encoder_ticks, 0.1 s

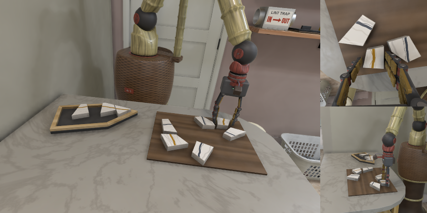R joints -62 34 25 86 0 35 -129, 321 543 38, 0 0 -100, 19 -98 0, 62. Torso joints 296. Base. Camera 1044 516 432, -82 -30 -48, -39 92 9
1345,2435,2327,3030,2049,2447,578,62,296,0,0,2048

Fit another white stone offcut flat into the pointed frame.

1346,2436,2326,3029,2050,2448,577,50,296,0,0,2048
